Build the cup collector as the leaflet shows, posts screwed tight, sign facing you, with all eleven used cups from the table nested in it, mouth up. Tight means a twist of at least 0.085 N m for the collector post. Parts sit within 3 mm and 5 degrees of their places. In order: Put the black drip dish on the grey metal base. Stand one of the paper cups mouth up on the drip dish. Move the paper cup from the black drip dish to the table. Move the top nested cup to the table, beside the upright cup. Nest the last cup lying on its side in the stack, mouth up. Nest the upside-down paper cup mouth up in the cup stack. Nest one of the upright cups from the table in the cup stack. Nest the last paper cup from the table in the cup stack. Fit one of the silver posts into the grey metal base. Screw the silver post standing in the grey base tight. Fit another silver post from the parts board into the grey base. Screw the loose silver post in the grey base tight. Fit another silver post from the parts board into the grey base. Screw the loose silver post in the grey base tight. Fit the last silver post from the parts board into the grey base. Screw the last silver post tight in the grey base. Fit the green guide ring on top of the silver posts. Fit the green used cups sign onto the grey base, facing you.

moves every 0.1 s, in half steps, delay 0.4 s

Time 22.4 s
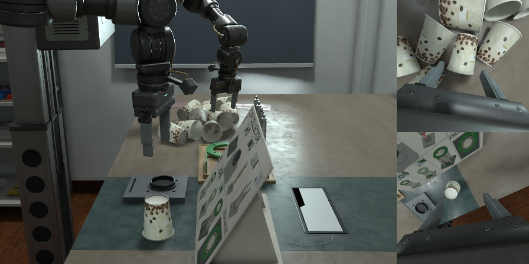C519 R474590496501600500470500405086e419510477 L520632708490598519589500546079e496527732

L495528505
L494538507
L494546509500502500500
L496546509500502500497
L496540509
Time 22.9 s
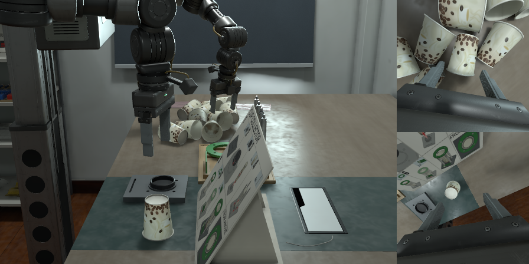C519 R474590496501600500470500405086e419510477 L519634709490598519589500546079e496527732

L496532507500500500497
L497522504
L498512502
L500504502
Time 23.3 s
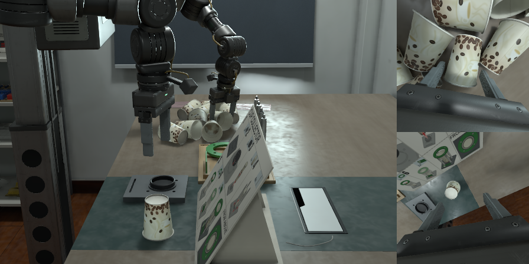C519 R474590496501600500470500405086e419510477 L518644711490598519589500546076e494535730

hold
L500500500500500498497
L500500500500500498496
hold
